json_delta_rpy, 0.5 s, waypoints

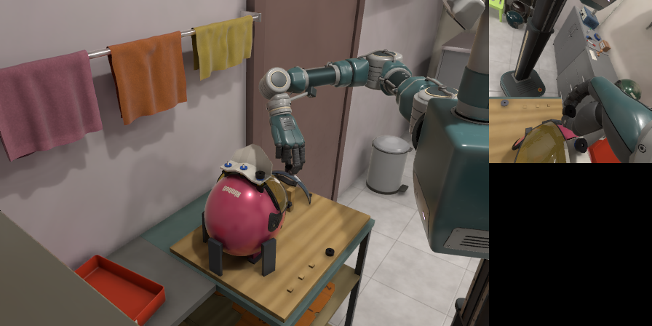R 360 -276 1109, 1 0 -100, -50 87 -1, 18, tips 15 31 124, 23 63 125, 6 67 125, -10 43 56, -22 42 51. Base. Camera 308 642 1639, 17 -85 -50, -98 -19 0

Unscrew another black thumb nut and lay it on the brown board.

{"arm": {"position": {"x": -56.9, "y": -38.8, "z": -90.9}, "rotation": {"roll": 0.6, "pitch": 0.2, "yaw": -19.7}, "grip": 0.05, "thumb": {"thumb_x": 0.0, "thumb_y": 10.6, "thumb_z": -2.9}, "index": {"index_x": -0.1, "index_y": -1.0, "index_z": -1.2}, "middle": {"middle_x": -0.7, "middle_y": -8.9, "middle_z": -3.0}, "ring": {"ring_x": -0.3, "ring_y": -0.5, "ring_z": -0.1}, "little": {"little_x": 0.7, "little_y": -0.9, "little_z": 0.5}}, "base": {"forward": -0.3, "left": -0.4, "turn_left": 0.0}}
